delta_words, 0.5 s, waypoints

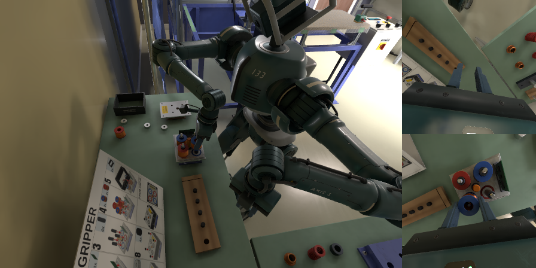R 11 607 523, -23 97 -1, -2 1 100, 43. L 149 547 237, 0 100 0, 74 0 -68, 29. Base. Camera 728, 3 73 68, 100 -4 0

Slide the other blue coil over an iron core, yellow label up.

R down 31 tipaway 0 close 10 L away 1 tipaway 0 B500500500
